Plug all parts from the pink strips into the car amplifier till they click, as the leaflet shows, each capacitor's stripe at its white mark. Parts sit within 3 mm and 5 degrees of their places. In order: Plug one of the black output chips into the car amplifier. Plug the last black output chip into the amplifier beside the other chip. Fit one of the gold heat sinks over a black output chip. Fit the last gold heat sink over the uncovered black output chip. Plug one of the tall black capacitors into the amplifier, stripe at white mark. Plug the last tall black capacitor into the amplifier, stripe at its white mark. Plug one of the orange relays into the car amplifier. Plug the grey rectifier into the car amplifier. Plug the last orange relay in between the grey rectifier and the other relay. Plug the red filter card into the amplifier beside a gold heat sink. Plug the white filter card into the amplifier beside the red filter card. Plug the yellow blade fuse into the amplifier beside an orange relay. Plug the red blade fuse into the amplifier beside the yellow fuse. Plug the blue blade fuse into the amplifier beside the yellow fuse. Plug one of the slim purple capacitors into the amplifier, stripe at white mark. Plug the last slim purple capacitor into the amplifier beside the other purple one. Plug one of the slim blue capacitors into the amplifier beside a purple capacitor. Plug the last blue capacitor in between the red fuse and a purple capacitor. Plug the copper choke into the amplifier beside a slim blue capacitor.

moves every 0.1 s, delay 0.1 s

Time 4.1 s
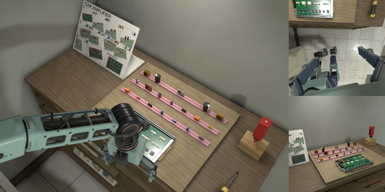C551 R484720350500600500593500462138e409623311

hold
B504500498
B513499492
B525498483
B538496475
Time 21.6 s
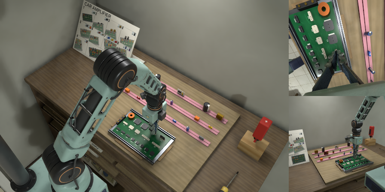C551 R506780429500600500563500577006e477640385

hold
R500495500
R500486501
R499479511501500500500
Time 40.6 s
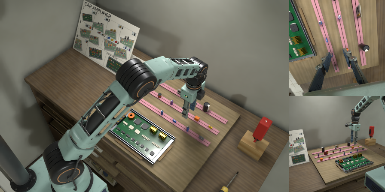C551 R548764446502600503563496577046e490652387

R542504532502500498500
R542507533
R535510527502500497500
R524513519
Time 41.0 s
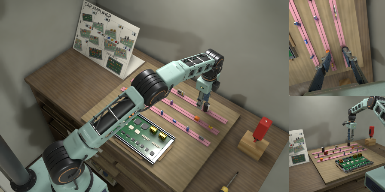C551 R566766460503600505563494577046e500672397

R513511511
R506509505
R503506501
R501502500
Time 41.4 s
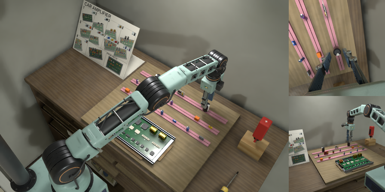C551 R571771464504600506563493577046e503686402

hold
hold
R500506500
R500512500
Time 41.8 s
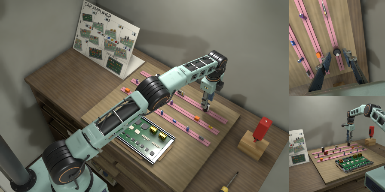C551 R571772464505600506563492577046e503685402

R500515500
R500514500
R500512500
R500508500500500500472
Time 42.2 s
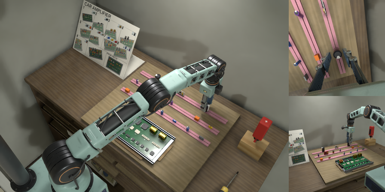C551 R571778464505600506563492577046e504688403

hold
R500501500
hold
hold
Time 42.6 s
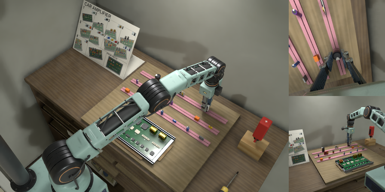C551 R571779464505600506563492577029e504689403

hold
R500500500
R500496500
R499492500500502500500
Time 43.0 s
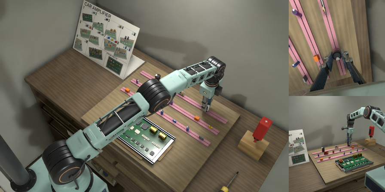C551 R571779464505600506563492577028e504689403

R492486498501509500500
R483484496501518501500
R473483493501528502500
R465486492500537503500
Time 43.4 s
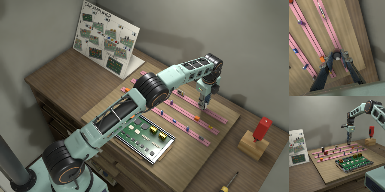C551 R566773463505600507577492563028e501680401

R462489492500540504500
R461492491501541504500
R461494491501541504500
R461494491500542503500
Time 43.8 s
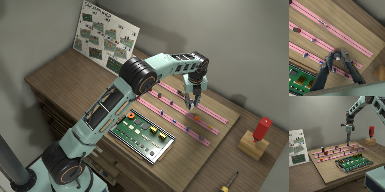C551 R549769459504600505600495506028e491662400

R462495491499541503500
R462496491500541503500
R463497492500540503500
R463497492500540503500
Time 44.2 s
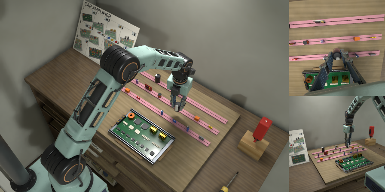C551 R532767455503600504584499446028e478650401

R461498492500542503500
R462498491500541502500
R462499491499541502500
R462500492499541502500
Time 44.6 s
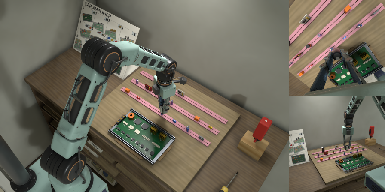C551 R513766450502600502529502404028e462641401

R462501492499541502500
R462503491499541502500
R463505491499540501500
R464507492499539501500
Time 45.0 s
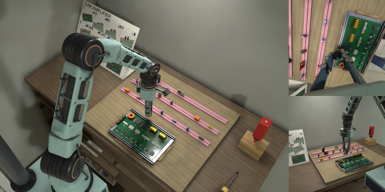C551 R498767447501600501474501403028e453638401

R471510493499531501500
R481512495499521501500
R491511498500511501500
R498508500
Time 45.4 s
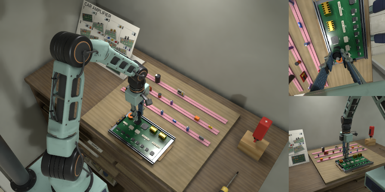C551 R487772444500600500437500423028e445637403

R500505500
hold
hold
R500499500
hold
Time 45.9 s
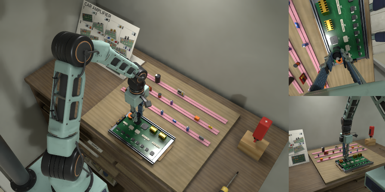C551 R487773444500600500437500423028e445638403

hold
R500501499
R500502498
R500504499
R500505500
R500505500
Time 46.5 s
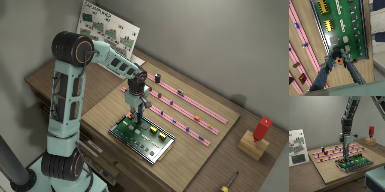C551 R487774443500600500437500423028e446638404

R500506500
R500508500
R500509500
hold
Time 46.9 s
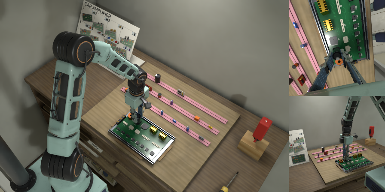C551 R487775443500600500437500422028e446638404

hold
R500504500
R500503500
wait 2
R500503500500500500510
hold
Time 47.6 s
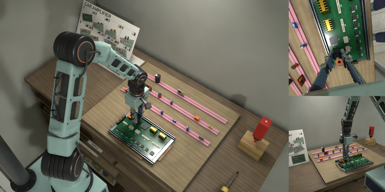C551 R487776444500600500437500422028e446639405

hold
hold
R500494500
R500486500
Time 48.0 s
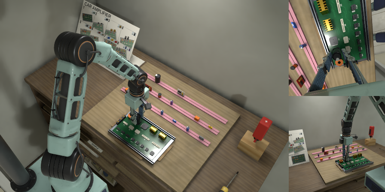C551 R487777444500600500437500422038e447639405

R501475502
R503465507
R507468519500500499500
R513479535
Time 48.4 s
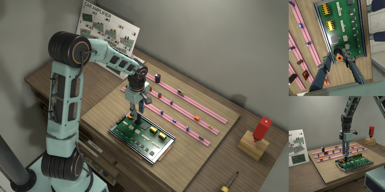C551 R488766445500600500437500423038e444635400

R516492545501500499508
R517498548
R518499548502500499500
R518501547
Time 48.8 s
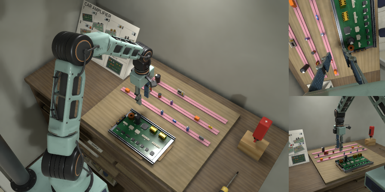C551 R494760463501600501437502423046e445641408

R518503548502500499500
R518504548502500498500
R517505547502500498500
R517507547
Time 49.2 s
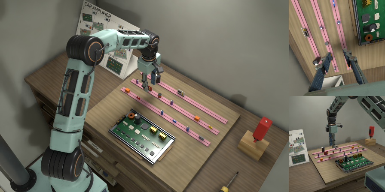C551 R502761484503600502437503423046e451654420

R518510547502500499500
R518512546503500498500
R514514538
R509516525
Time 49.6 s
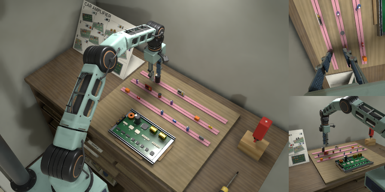C551 R510765504504600504437506423046e459674431

R505514514
R503510505
R501505502
hold
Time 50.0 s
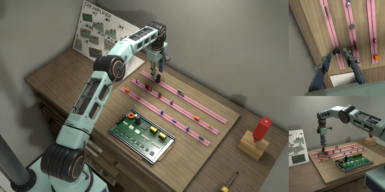C551 R512771511505600505437507423046e464687434

hold
R499500500
hold
hold
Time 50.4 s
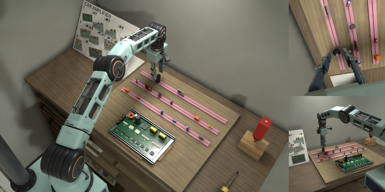C551 R512771512505600505437507423046e464687434

hold
R501506500
R501512500
R500516500
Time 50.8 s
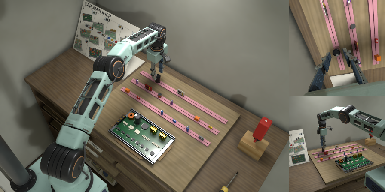C551 R512774512505600505437507423046e464688434

R500515501501500500500
R500512500
R500508500
R500504500
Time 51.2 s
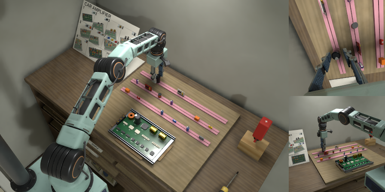C551 R512779512505600506437508423046e464690434

hold
hold
R500500500500500500472
hold
hold
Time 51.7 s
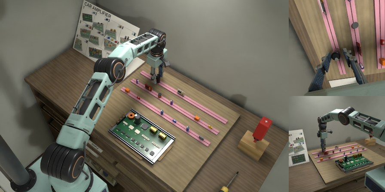C551 R512780512505600506437508423045e464690434

hold
hold
hold
R500499500
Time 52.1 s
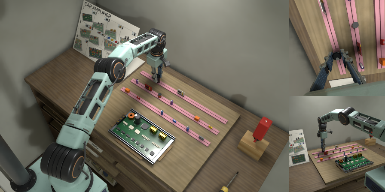C551 R512780512505600506437508423028e464690434

R500496500
R500492499
R498486493
R496481485
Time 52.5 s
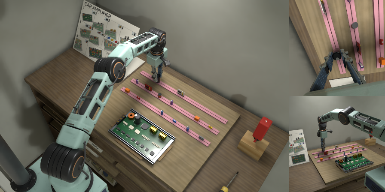C551 R512778512505600506437508423028e464689434

R494477473499500500500
R492477461498500501500e481451484
R490480455
R490482452498500501500
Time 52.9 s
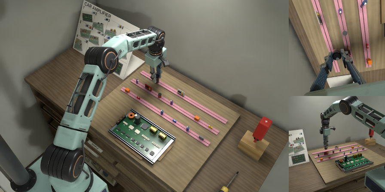C551 R510769500504600506437507423028e458670429

R489485451
R489487452497500502500
R489489452
R490490451
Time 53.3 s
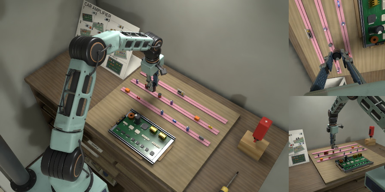C551 R505762479503600505437506423028e451651418

R490493451498501501500
R490496451497500502500
R489501451497500502500
R490506452
